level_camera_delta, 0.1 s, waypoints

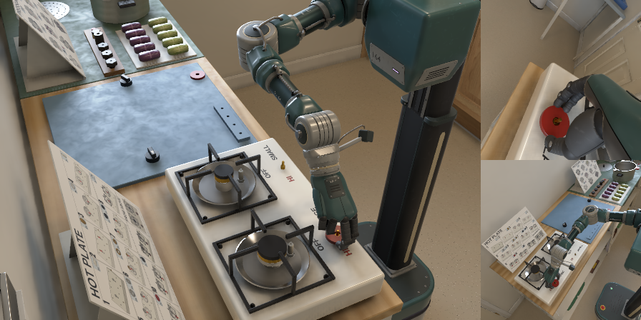R 188 815 725, 1 100 1, 30 1 -95, 42, tips 14 17 124, 24 73 125, 6 74 124, -10 43 57, -22 41 52. Base. Camera 1767, -1 65 76, 100 2 0

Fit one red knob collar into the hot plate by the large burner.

R500502500500500500506t500497500i500503500m500503500r500500500l501500500 B500500500
